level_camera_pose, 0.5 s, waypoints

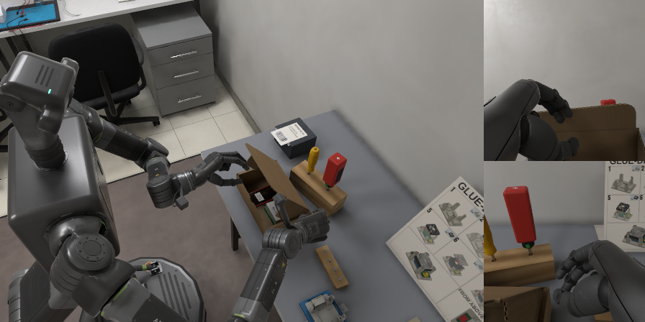R 202 915 567, 3 76 65, 98 -15 14, 4, tips 15 39 124, 24 67 125, 6 51 125, -10 40 66, -22 39 60. L 2 806 640, 87 48 12, -34 75 -56, 28, tips 15 -25 124, 24 -68 126, 7 -68 125, -10 -40 66, -22 -39 60. Base. Camera 1033, 0 76 65, 100 -1 0
R550729392503576565598485514004t500500500i500500500m500500500r500500500l500500500 L500702410587548512466575444028t500500500i500500500m500500500r500500500l500500500 B500500500

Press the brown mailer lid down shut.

R559734405477577560583483553000t499503500i500496500m500499500r500499500 L511694401580557519448581473028
